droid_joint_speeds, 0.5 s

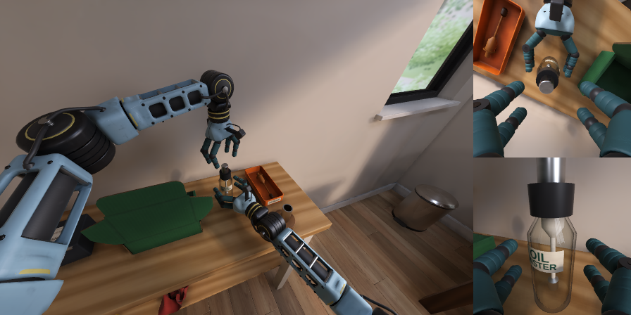R joints 26 11 -52 88 -147 9 -96, 549 134 65, 62 78 -5, 78 -62 0, 80, tips 18 -48 131, 19 48 131, -19 49 130, -19 -48 131. L joints 108 28 -94 74 -76 98 -165, 545 144 219, 0 0 -100, -86 51 0, 65, tips 19 40 131, 19 -40 131, -19 -40 131, -19 40 131. Torso joints 683. Base. Camera 140 17 537, 78 15 -61, 19 -98 0

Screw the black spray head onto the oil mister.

[-0.32, 0.42, 0.18, 0.57, 0.16, 0.09, -0.09, 0.28, 0.000, 0.000, 0.000, 0.000, 0.000, 0.000, 0.000, 0.000, 0.000, 0.000, 0.000, 0.000, 0.12, 0.23, 0.10, 0.39, 0.12, 0.12, 0.21, 0.42, 0.000, 0.000, 0.000, 0.000, 0.000, 0.000, 0.000, 0.000, 0.000, 0.000, 0.000, 0.000, 0.000, 0.000, 0.000, 0.000]
